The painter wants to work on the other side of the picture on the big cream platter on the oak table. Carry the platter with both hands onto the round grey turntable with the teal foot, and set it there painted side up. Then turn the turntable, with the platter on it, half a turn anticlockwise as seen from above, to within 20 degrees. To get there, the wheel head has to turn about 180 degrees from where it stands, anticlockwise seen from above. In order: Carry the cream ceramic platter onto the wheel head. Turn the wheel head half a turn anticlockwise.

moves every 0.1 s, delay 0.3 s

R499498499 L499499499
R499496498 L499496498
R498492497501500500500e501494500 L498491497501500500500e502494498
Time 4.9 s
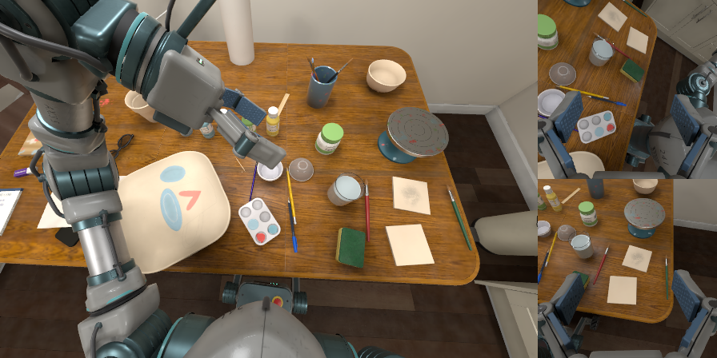C569 R607553227493556583599493513096e627589142 L503552281576564488521458412097e413579279

R498486496e502488498 L498484496e501488496
R498480495e502481498 L498478495e501482494
R499476497e502476499 L499476496e503479494
R499472499501500499500e501472499 L499473499501500500500e504477493
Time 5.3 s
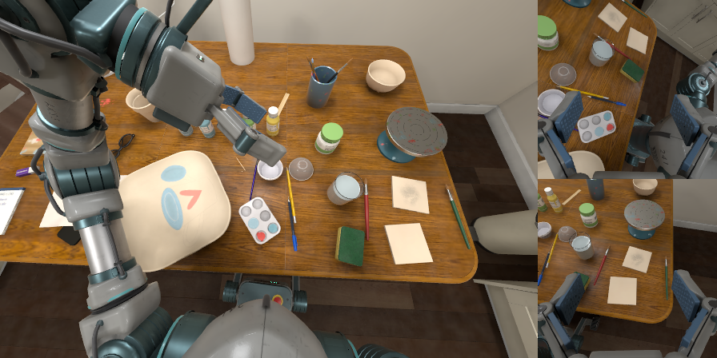C569 R607553229493555583599493513096e627590143 L503551283576564488521458412097e414580280

R499472499e501473498 L499473499e504477493
R499476498e502476498 L499476498e502479494
R499478499e503478498 L499479499e501480494
R499477500e502476499 L499478500e501479493
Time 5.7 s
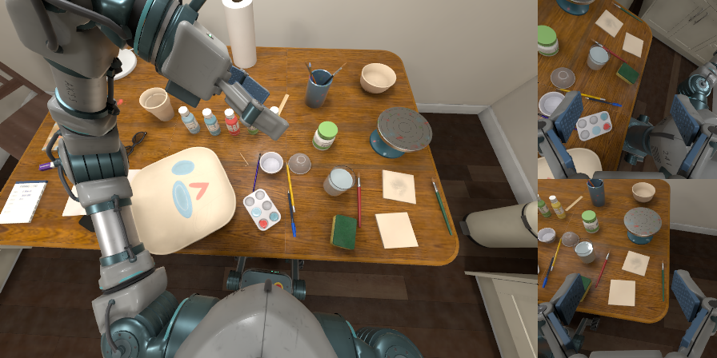C569 R609553239493555583599493513096e628592152 L504551293576564488521459411097e416581288

R498478499e502477499 L498479500e501480494
R498478499e502477499 L498479500e502480494
R499478500e502477499 L499478500e502480494
R499478500e502477499 L499479500e502480494
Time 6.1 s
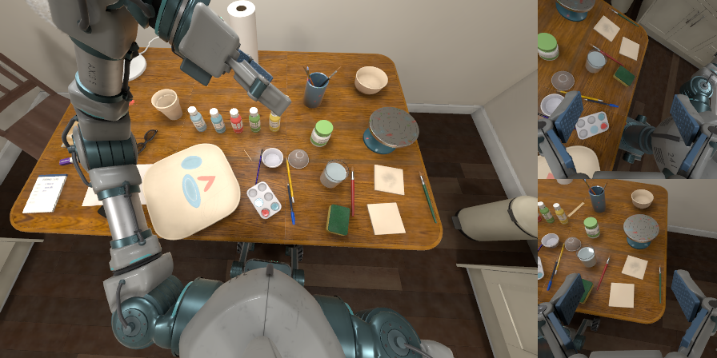C569 R610555249493555583599493513096e630592162 L506553303576564488521459411097e418583296

R499477500500500500500e501476499 L499478500e502479494
R499479500e501478499 L499480499e502481495
R499481500500500500500e501480499 L499482500499500500500e502483496
R499482500e502481499 L499483500e502483496
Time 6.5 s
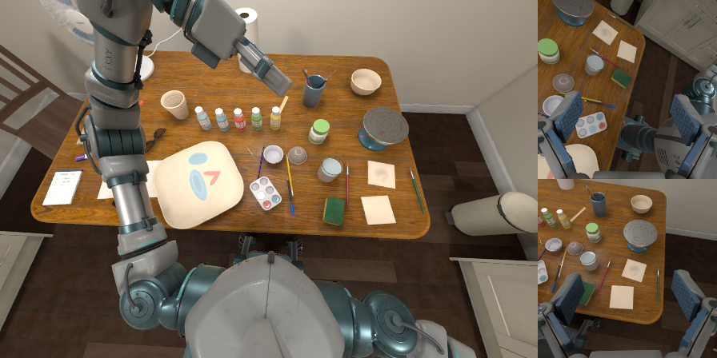C569 R611557259493555583599493513096e632593170 L507555313576564488521459411097e419584303

R499479500500500500500e502478499 L499480500e502481496
R498478500e501476499 L499479500e502480496
R498481500500500500500e502479499 L498482500e501482496
R499487501e503485500 L498488501e500487498
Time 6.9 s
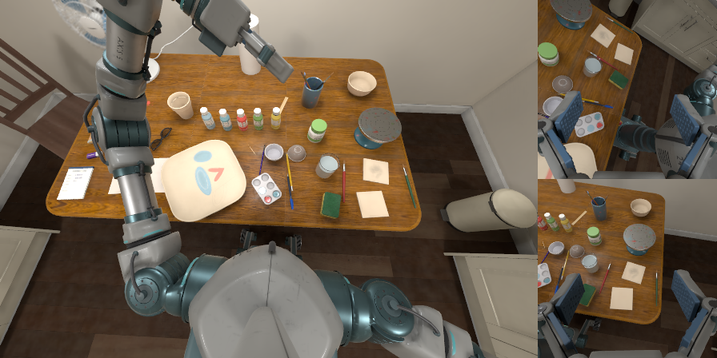C569 R612558268493555583599493513096e633593177 L508557321576564488521458412097e421585308

R499492501 L499493501499500500500e501494499
R499496500500500500500 L499498501
R499498500
hold
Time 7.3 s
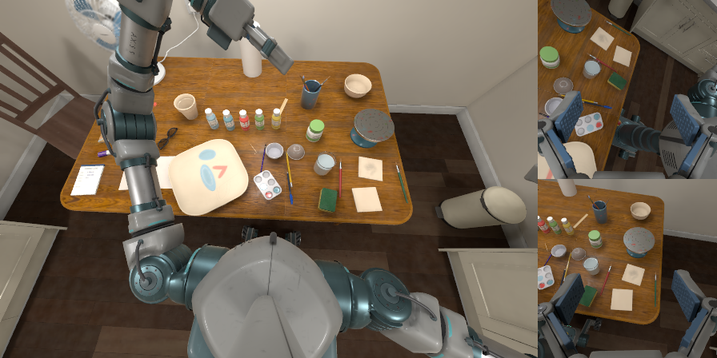C569 R613561276493555583599493513096e635593183 L509560329576564488521458412097e422586314

R498497498500500500500
hold
R497501499500500500497 L497500498500499500497
R494506502499498501500 L493504498499498499500
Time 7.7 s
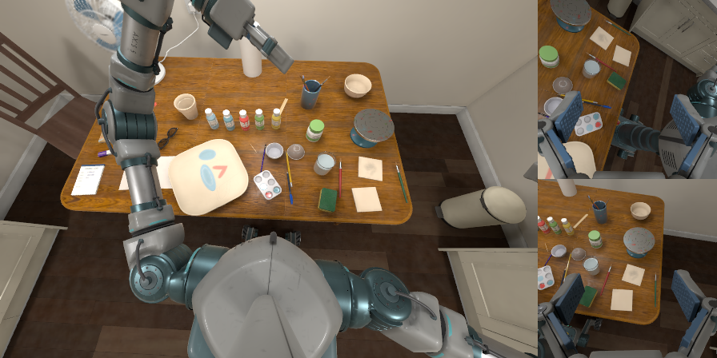C569 R613561276493556583599493513096e634592183 L509560329575564487521457412097e422586313

R489513505498496502494 L487509496498496499494
R484522508496493503500 L480515494497494499500
R479530512495491504500 L474522493496492499496
R475537515494490505500 L469527492495490499500
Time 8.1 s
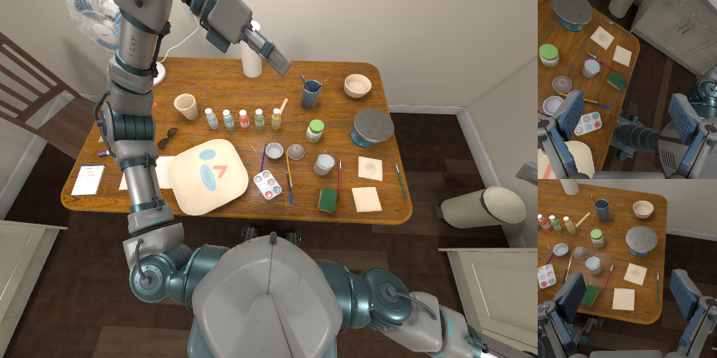C569 R612563276490557582599495515091e635593184 L507561329576564488523457413092e420587313

R472541516493488505495 L467529491495490499500
R472541515493488505500 L466530490495490499497
R472541515493488505497 L466530490494489499494
R472542516493488506500 L466530490494489499500
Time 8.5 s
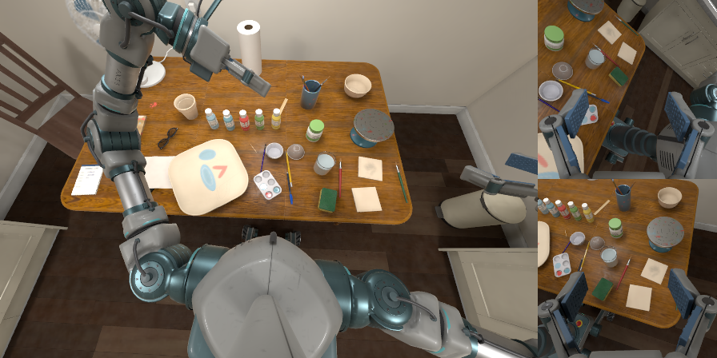C569 R602578283475562575596503529088e638599187 L496572326578562495534451420086e406596310

R471541516493489506497 L466530491494490499497
R470540516493490505500 L466531491494490499500
R468539517493490504497 L466531490494489499497
R467537517493491504500 L466530490494489499500
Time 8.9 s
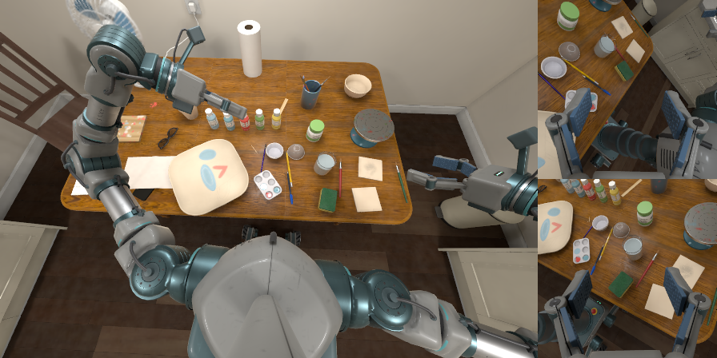C569 R590598290457566561588515545079e640601191 L482586322580560504545444431078e387607299

R466536517492492504497 L466530491494490499497
R466536517492493504500 L466531491494490499500
R466536517493493503496 L467530491494489499497
R465535517493493503500 L467530490494489499500
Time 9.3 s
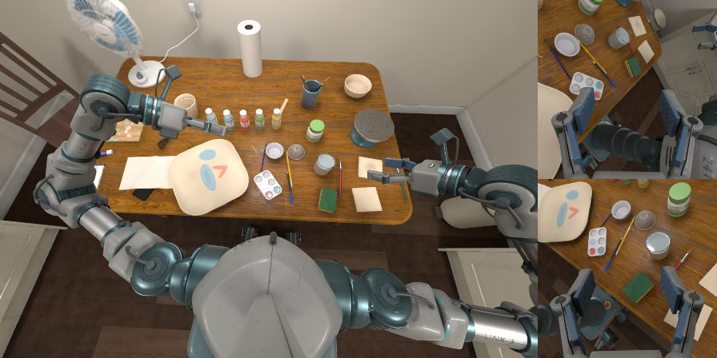C569 R576615298444569547579527555073e644604204 L467601319580559512555437445072e371614279

R464534517492494504497 L467530490494489499496
R463532518492495504500e490528551 L467530491495489499500e496476444
R462530518493497503497 L467530491495489499497
R460528518493498503500 L467530490494489499500
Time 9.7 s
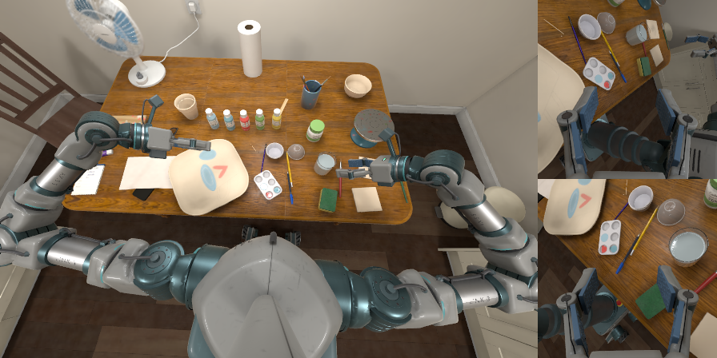C569 R561632305436570531571538560065e646615227 L453615315578559520561432461065e360608251

R459527518493498503497 L467531490494489500497
R459526519493499503500 L467531490494489500500
R458525519493500503496 L467531491494489499497
R458525518493500503500 L467530491494489499500
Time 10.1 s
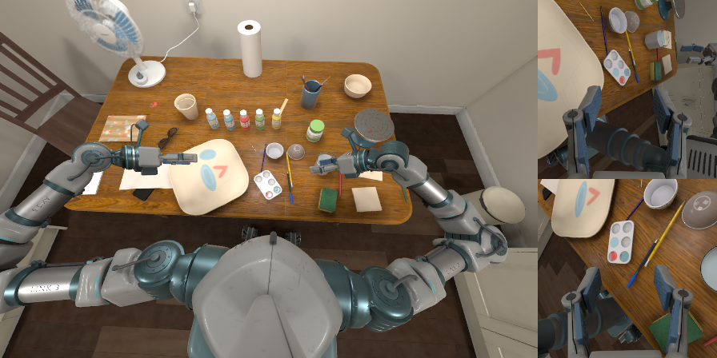C569 R543646313431570519565549559059e640627249 L438629312576559528565427478058e360599227

R457523518493500503497 L467530490494489500497
R456521518493502503500 L467530490495489500500
R456519518494503503497e465514530 L468530490495489500497
R454516518494505504500 L468530491494489500500
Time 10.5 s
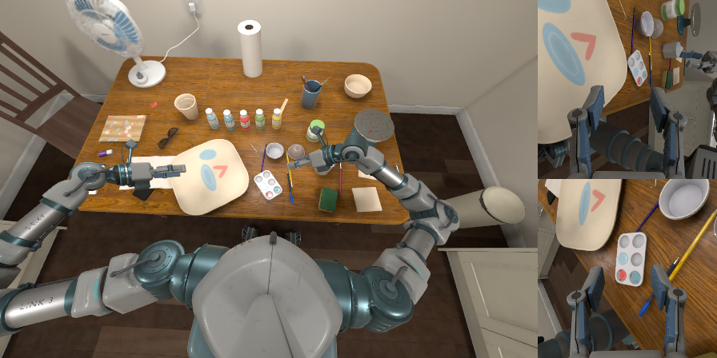C569 R524657321427568509561558553052e628638267 L423644308571560535566425495052e363594214

R453514518494506504497 L468531491494489499497e501503494
R453515518494506503500 L468531491494489499500e500505495
R455515518494505503496 L471530491494490500496e499505499
R459517517495505503500 L475530493495491500500
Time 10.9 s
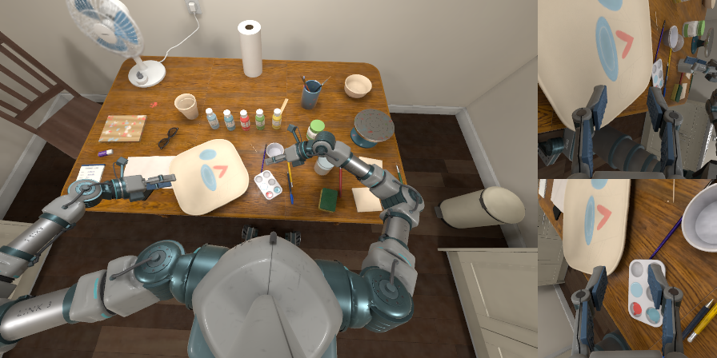C569 R504666329424565505560567544045e612645280 L409658304566563542564424513046e365593208

R466518515496505503500 L482528496497493500500
R475518512497504502500 L489524498498495501500
R485516509 L495519499498497501500
R494512506 L499512500
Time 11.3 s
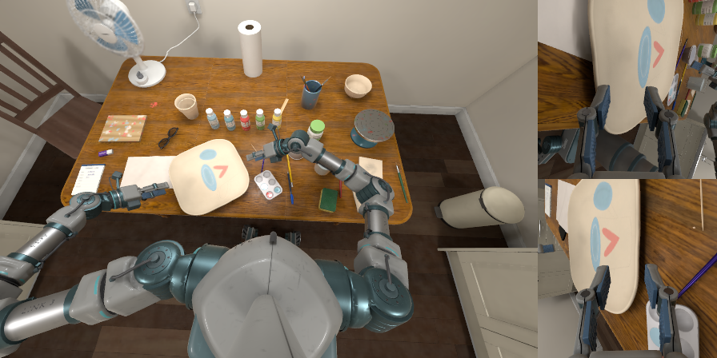C569 R484674336422562504560573534040e595650289 L397672301561565546559424527041e365596206

R499508503 L502506500
hold
hold
hold
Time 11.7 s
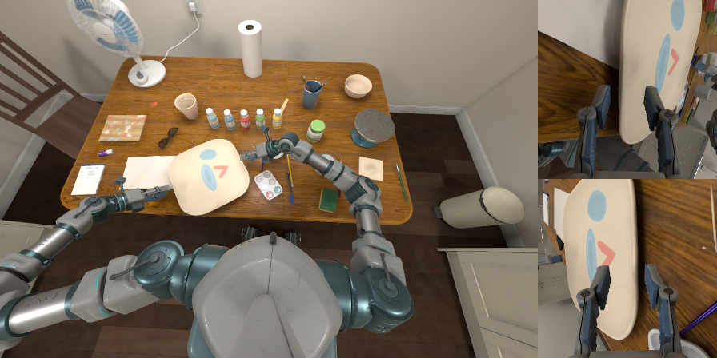C569 R478681340421562504559574531040e587653290 L395680301559566547559425531041e364598209

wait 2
R501497499 L501497499
hold
L501497499
R501498499
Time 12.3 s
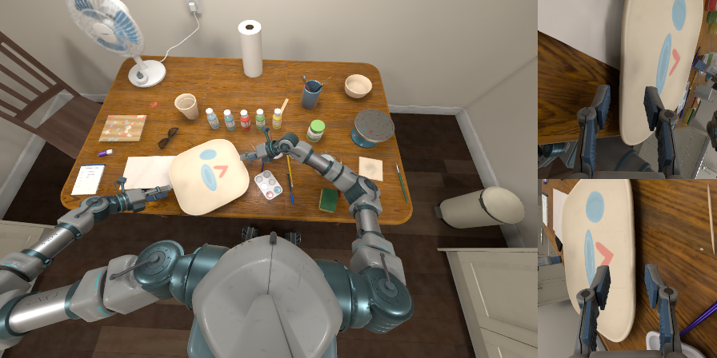C569 R478681340421562504560574531040e586654290 L395681301559566547559425531040e364598210

hold
R501498499500500501486 L501498499500500500486
R498501499 L503501500
R495504500 L505504502
R490507500500501500500 L508508505
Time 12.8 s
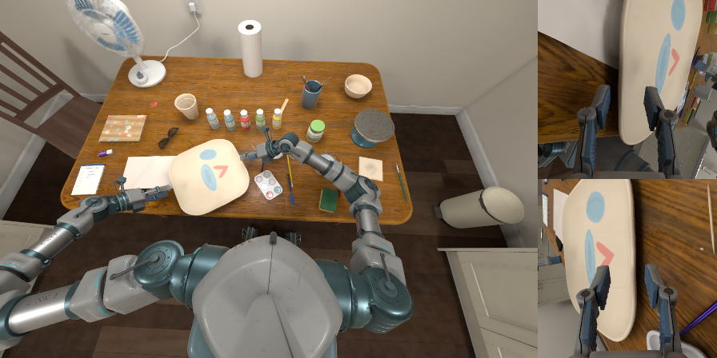C569 R478681340421562505560574531040e587654290 L395680301559566547559426531040e364598210

R488510500 L510511508
R488510500 L510510507
R489508500 L509508506
R492505500 L507505504
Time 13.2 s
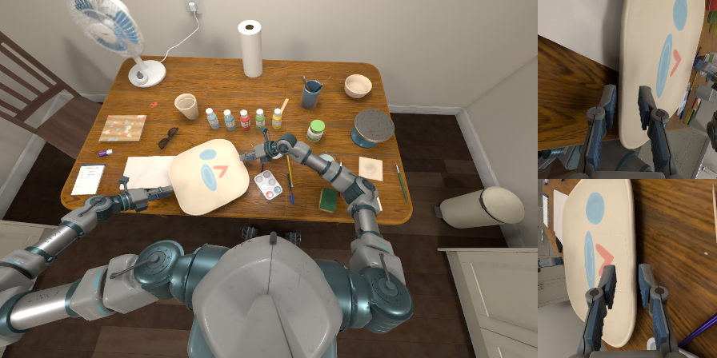C569 R475683340421561505559575531026e584655291 L397683303559566547559425531027e363599212

R495503499 L505503502
R499502499 L503502500
R501501499500500500473 L501502499500501500474
R501502500 L500502499
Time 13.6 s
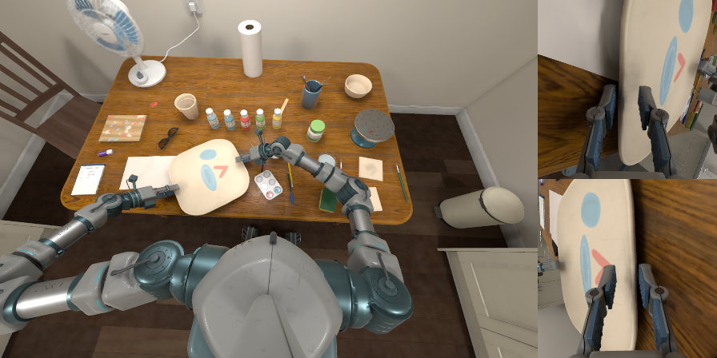C569 R470687340421561505559575531026e579657291 L400687306559566547559425531027e362602217

hold
R501499499 L501498499
hold
R500497497 L502497500500499500500
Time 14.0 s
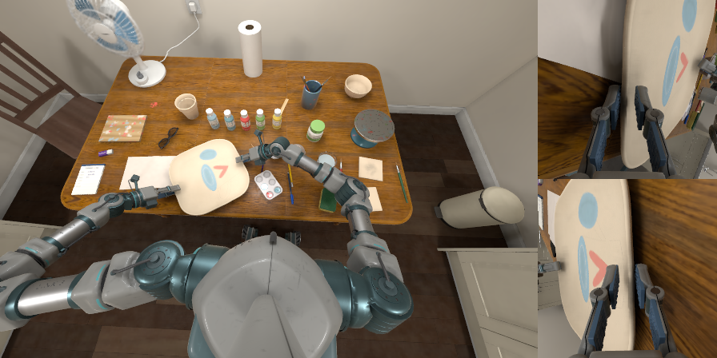C569 R470689341421561505559574531012e579657291 L401689306559566546559425531011e361603218

hold
hold
R500495497 L501496500
R500493497 L501493500
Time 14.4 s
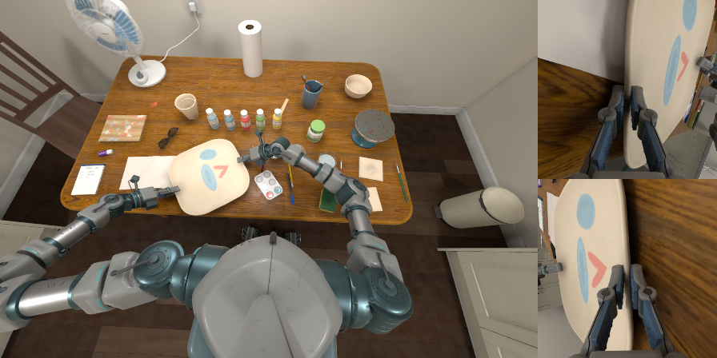C569 R471689341421561505559575529007e579657290 L401689305560565547559425529008e362603217

R500487497 L501487500
R500480497502499499500 L501481501499499501500
R500473497502500499500 L501474502499500501500
R501467497503500499500 L500469504499501501500
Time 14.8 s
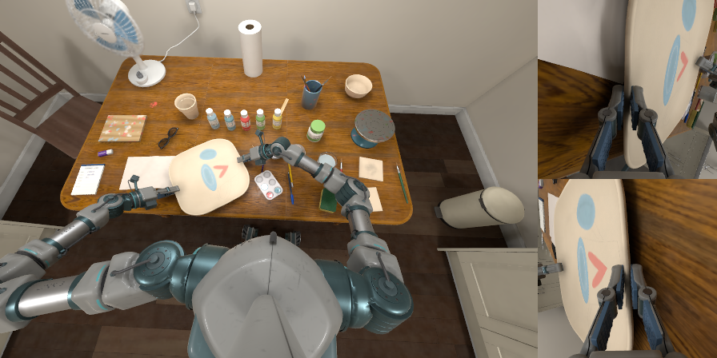C569 R471688341421561505559576528007e580657290 L401688305560565546559425529008e362603217

R502463496503502499500 L500465507499502501500e502493499
R503461495502504499500 L499463511499504501500
R504462494502506500500 L498464515499506501500
R504463494502507500500 L498465518500507501500
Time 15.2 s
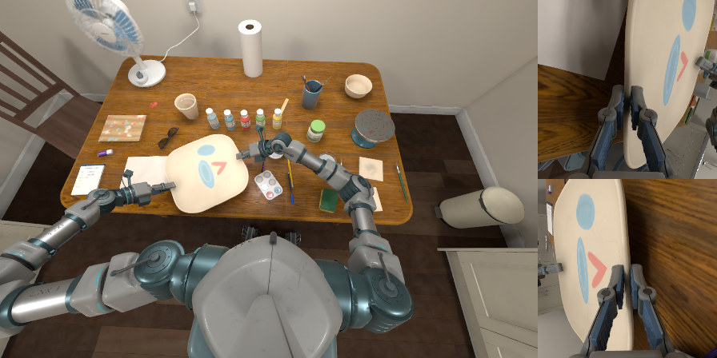C569 R471678340421561507560575527007e581653292 L400677307561565545560425527008e363599215

R504466494502507499500 L498468520500508501500
R505469493502508499500 L499471522500509501500
R504474493502507499500 L500475521500508501500
R503478493501505499500 L500478517500507501500
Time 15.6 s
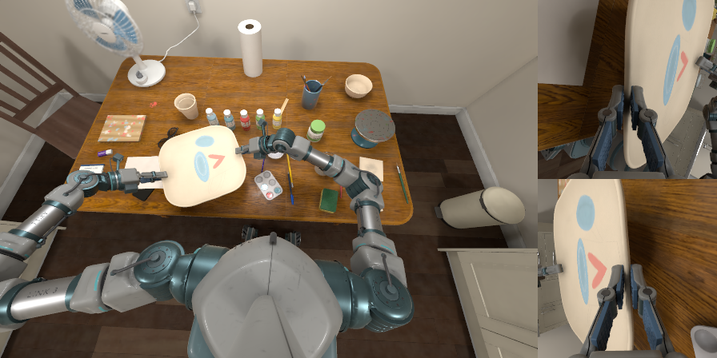C569 R473663338422561517563575519007e586647293 L398663313566565537563425520008e362598217

R501482494501503499500 L501483512500504501500
R501486495501501499500 L501488508501502502500
L502491504500501502500
hold
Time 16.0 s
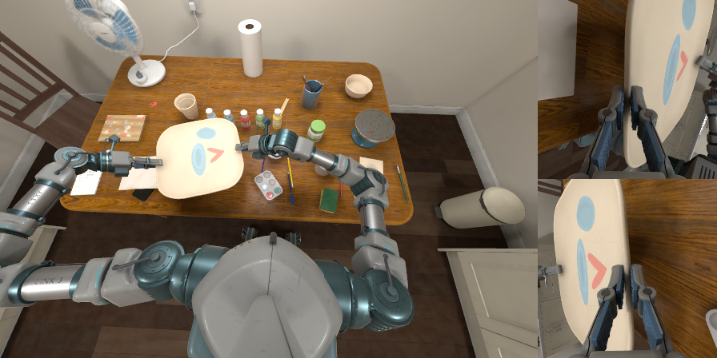C569 R475654337426561528565575510007e588644294 L397654322571565527564424512007e361601227

hold
R499495496
hold
B501495498
B504484493
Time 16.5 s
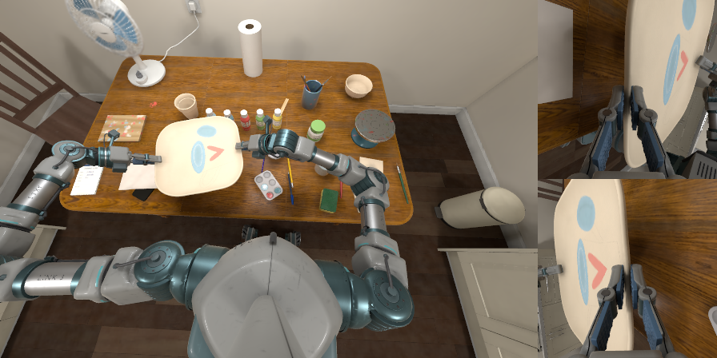C569 R475653336426561530565575509007e588643294 L397652323571565526565425511007e360602230

B508471488
B511459483
B513450478
B515444475
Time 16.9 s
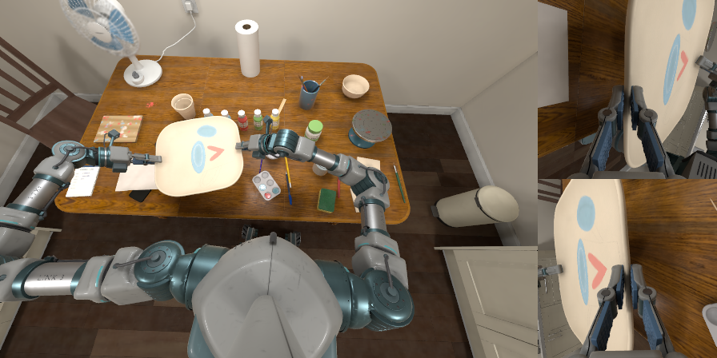C569 R477653336427562530566574509007e591643295 L400653323572564526564424511007e363602229

L505494499501499502500 B516441474
B515442475
B514446476
B513453478
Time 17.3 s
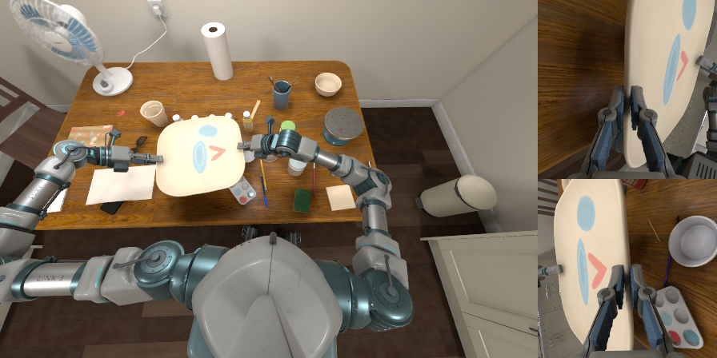C569 R478653336426561529565575509007e588643294 L400652323571565526565425511007e359602227

B511461482
B508472487
B504484492
hold
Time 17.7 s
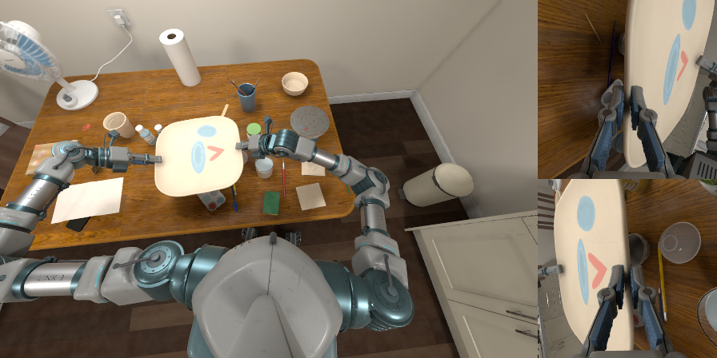C569 R474652336426560530565575509007e584643295 L396652323571565526565425510007e356602228

hold
hold
hold
hold
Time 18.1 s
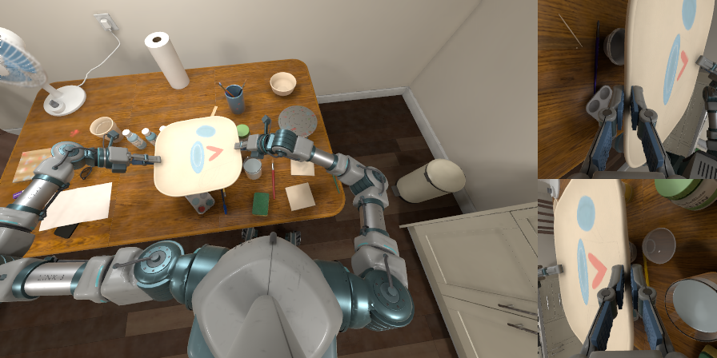C569 R473652337426560530565575509007e584643295 L395652324571565526565425510007e357602230

hold
hold
hold
hold
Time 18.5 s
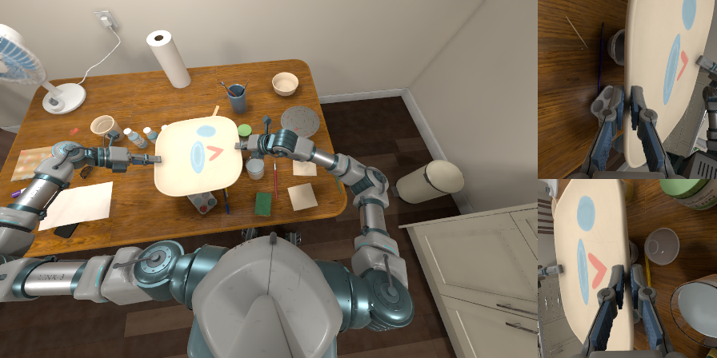C569 R475653336427561530566575509007e588643294 L397653323572565526564424510007e361602230

hold
R504496498501498499500 L507496503
R511496501 L513496506
R520496505501499499500 L522496511500500502500
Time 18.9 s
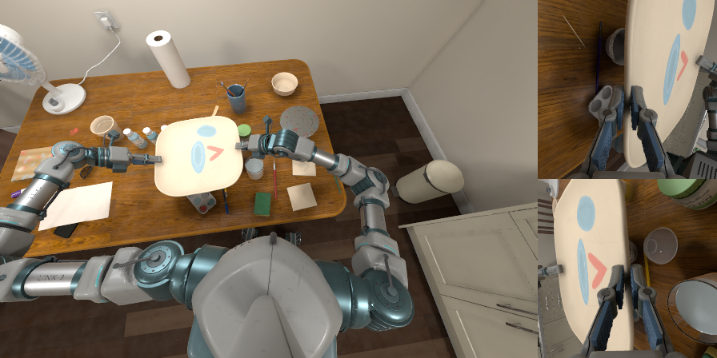C569 R475653336426561530565575509007e588643294 L397652323572565526565424510007e360602230

R528496508 L530496516500501502500
R538497511502500499500 L539497521500501501500
R544497514502501499500 L545497525501502501500
R546496515502501499500 L548497527501502501500
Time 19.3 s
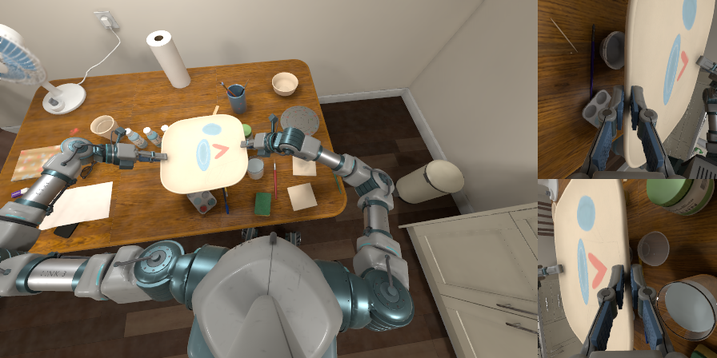C569 R482653339427561530565575508007e592643293 L404653327572565525565425510008e360603233

R547497516501501498500 L548497527500502501500
R547497516501501498500 L548497526500502501500
R546497516502502499500 L548496527501502501500
R546496516503502499500e519492488 L548496527
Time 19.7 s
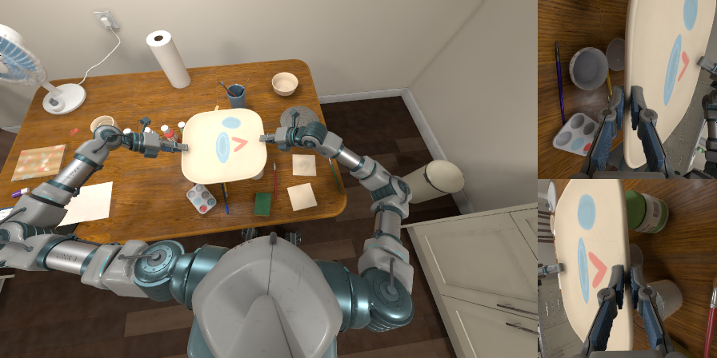C569 R501653346428561533566575506007e604642287 L422653338572565522566425506008e361610247

R546496516502502498500 L548497526500501500500
R547496516502502498500 L549497527500501500500e525514547
R547497517502502498500 L549497527500501501500
R546497517503502499500 L548496527500501501500
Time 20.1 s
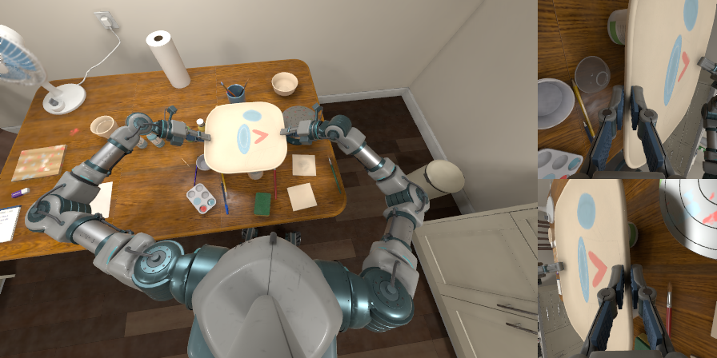C569 R521654355429560536566575503007e614641280 L442654350573565519566425503008e366620265

R545497516503502498500 L548497526500501501500
R546496516503503498500 L548496526500501501500
R546497516502503498500 L548497526500501501500
R545498516502503498500 L547499526500501501500
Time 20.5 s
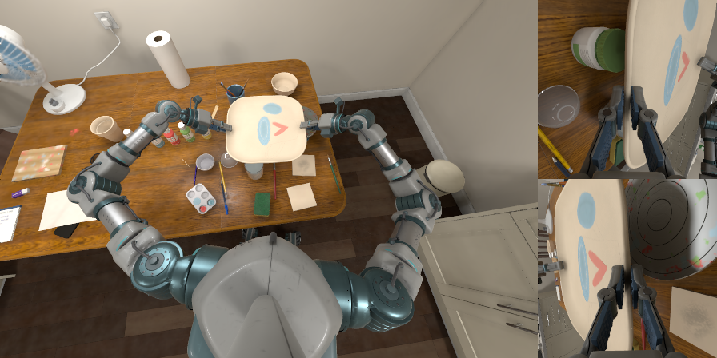C569 R542655363430561538566575500007e620639274 L463655362574565516566425500008e377625284

R542500516 L545500525500501500500
R537502513503502498500 L539502522500500501500
R531505510503502498500 L533505518500500501500
R522507507503502498500 L525508513
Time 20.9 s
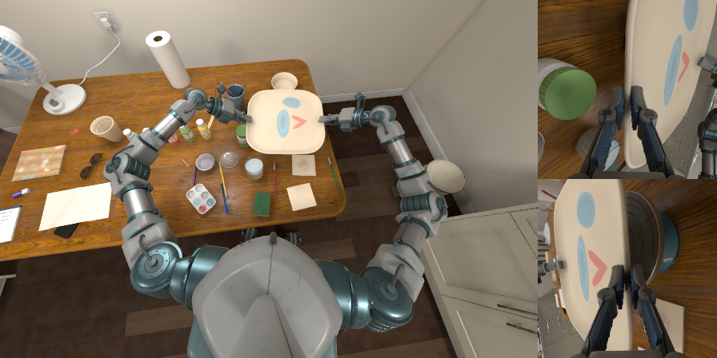C569 R562656371432561541566575497007e622638272 L483656374575565512566425497008e393628300

R515508504 L517509509499499501500
R507507502 L509508505
R501504500502500498500 L503505502
R498501499 L500502500
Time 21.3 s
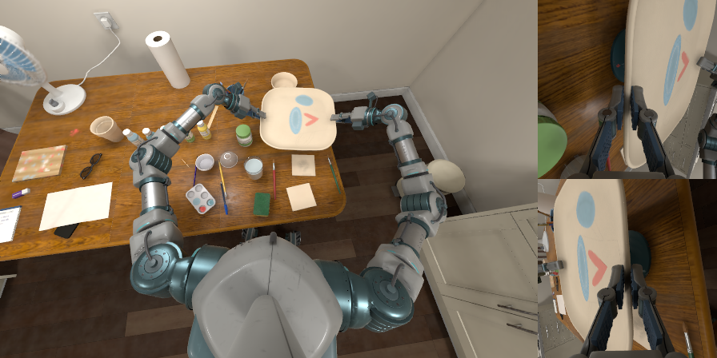C569 R574661376433561543566575495007e621638272 L495660381575565510566425494008e408630308

R497498498502499498510 L500499499499497501510
R497496498502499498507 L500497499499497501507
R497495498502500498514 L500496498500498501514
R498495499 L499497498
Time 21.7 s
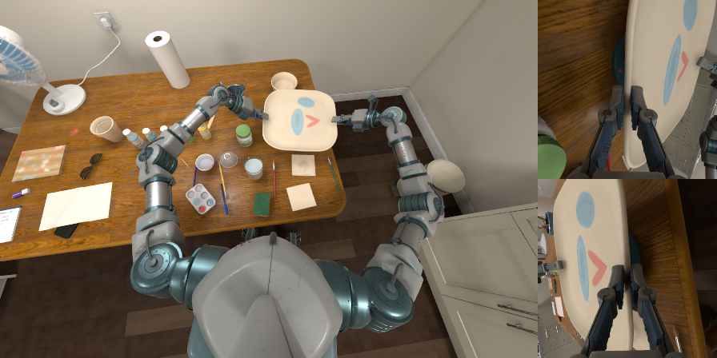C569 R576665377434561544566575495007e620639272 L497664382575565510566425494008e412632310

R497495499 L500496499
L500498499499500500500
L500498499
hold
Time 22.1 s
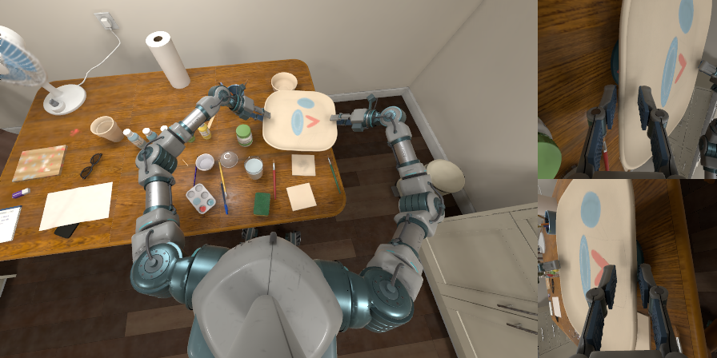C569 R575664377435561545567574496025e621639273 L498663383575566511566425495026e412632310

hold
hold
hold
hold
R499497499
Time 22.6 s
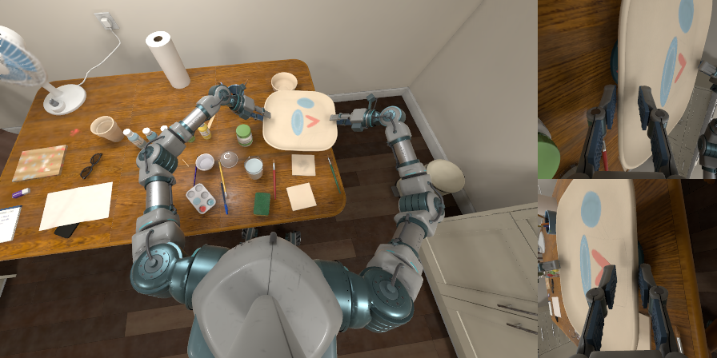C569 R575664377435561545567574497025e621639273 L498663383575566511566425496026e412631311

R499497498 L499498498
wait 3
R503498498500500500505 L495498499500500500505
R507498496 L490498498
R510494492 L487493497
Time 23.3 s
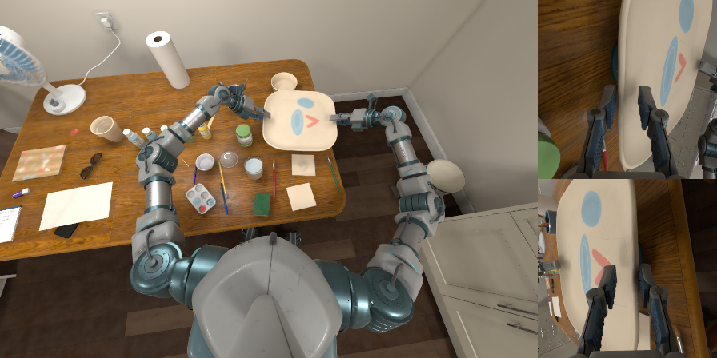C569 R575664377435561545567574496025e621639273 L498663383575566511566425496026e412631311

R511488490 L486487496
R511482489501500500497 L486481496
R509479488501500500496 L488478496500500500494
R505483486500500500500 L499482498500497501500
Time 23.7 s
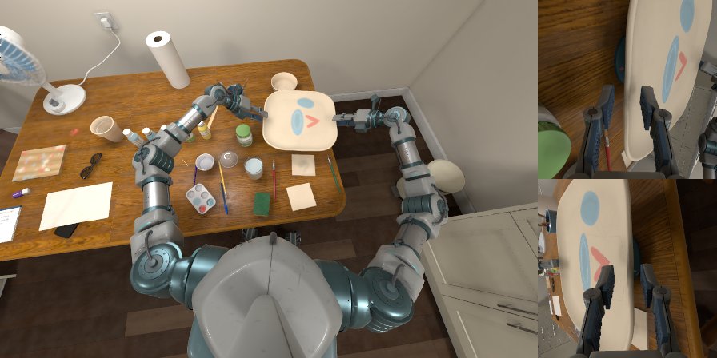C569 R579662375435561545567574496030e622639271 L494661382575566511566425496031e410631309

R500488483500500500519 L511489500500494501494
R498489476 L522492502501491502500
R499487469500499500540 L528495503500488503500
R499485466500499500533 L530499504500487502500e518491510
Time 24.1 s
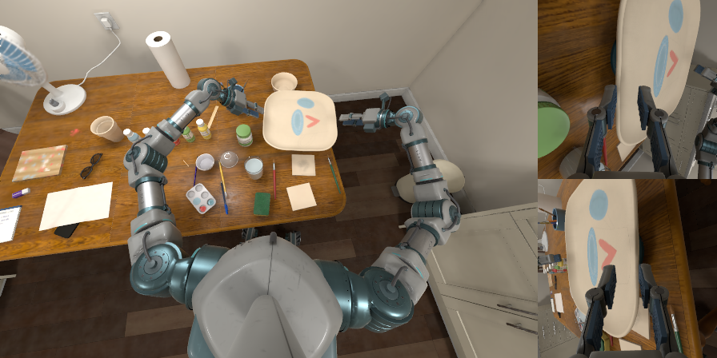C569 R582655370435561545567574497026e627636267 L492654382574566513567426498023e406628309

R498484466499500500540 L529505505501488502500
R498485467499500500525 L525510507501489502500
R498485468 L520514507500491502500
R497487473 L510515504500494501500
